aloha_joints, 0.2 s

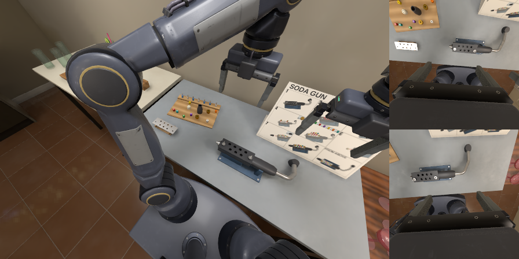R joints -52 5 -21 81 -16 104 28, 346 -150 344, 0 0 -100, 0 -100 0, 110. L joints -41 15 -2 69 -16 108 35, 367 89 367, 0 0 -100, 0 -100 0, 110. Torso joints 496. Base. Head 33 54. Camera 33 39 620, 49 31 -81, 54 -84 0
[-0.719, 0.255, -0.041, 1.212, -0.274, 1.889, 0.619, 1.00, -0.912, 0.092, -0.370, 1.414, -0.273, 1.818, 0.496, 1.00, 0.496, 0.000, 0.000, 0.000, 0.567, 0.948]

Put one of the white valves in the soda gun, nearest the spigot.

[-0.686, 0.240, -0.056, 1.255, -0.290, 1.835, 0.577, 0.64, -0.877, 0.117, -0.380, 1.417, -0.268, 1.780, 0.365, 0.64, 0.496, 0.000, 0.000, 0.000, 0.567, 0.948]
